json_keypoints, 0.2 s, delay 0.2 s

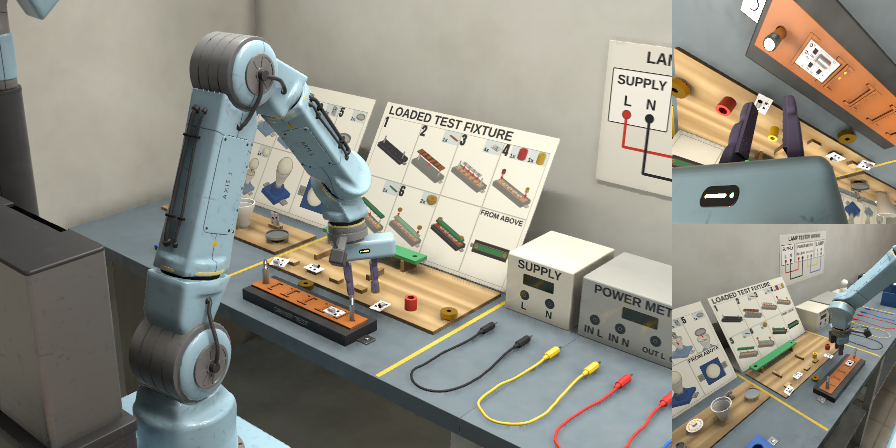R 436 10 60, 0 -15 -99, -71 70 -10, 31. Camera -598 -945 736, 67 65 -37, 69 -72 -1
{"arm": {"points": [435.8, 28.2, 178.6, 453.7, -7.6, 62.6, 417.4, 27.9, 57.3]}}

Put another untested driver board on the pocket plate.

{"arm": {"points": [478.4, 12.2, 171.5, 484.2, -15.5, 52.2, 473.5, 34.3, 51.0]}}
